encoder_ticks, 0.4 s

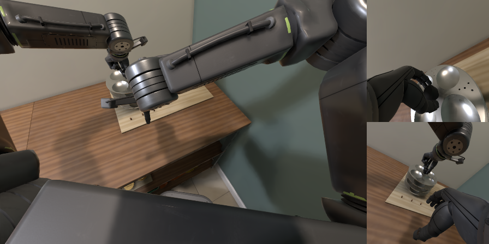R joints 115 2 -98 117 70 -70 108, 360 154 183, -6 17 -98, 95 32 0, 64, tips 12 1 105, 18 77 105, 3 77 105, -11 78 102, -23 77 91. L joints 125 46 -132 102 74 -80 107, 561 310 159, 0 0 -100, -60 -80 0, 36, tips 13 -15 104, 19 -64 105, 5 -63 105, -8 -33 56, -18 -33 50. Torso joints 664. Base. Camera 124 11 502, 55 7 -83, 13 -99 0
3358,2073,933,3380,2844,1256,3280,64,12,1,105,18,77,105,3,77,105,-11,78,102,-23,77,91,3469,2566,551,3209,2886,1141,3268,36,13,-15,104,19,-64,105,5,-63,105,-8,-33,56,-18,-33,50,664,0,0,2048

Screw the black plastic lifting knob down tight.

3358,2073,933,3380,2844,1256,3280,65,12,1,105,18,77,105,3,78,105,-10,78,102,-23,79,90,3468,2566,551,3209,2886,1141,3268,12,14,-33,101,20,-52,104,5,-54,103,-8,-33,54,-17,-34,48,664,0,0,2048
